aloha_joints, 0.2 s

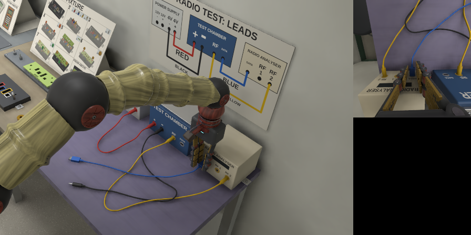R joints 3 33 20 63 0 62 -6, 753 -34 55, 1 0 -100, -5 100 0, 24. Torso joints 64. Camera 100 -492 918, 56 50 -66, 72 -69 9
[0.048, 0.573, 0.355, 1.105, -0.001, 1.090, -0.099, 0.18, 0.064]

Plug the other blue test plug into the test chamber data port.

[0.047, 0.561, 0.351, 1.110, -0.001, 1.102, -0.098, 0.18, 0.064]
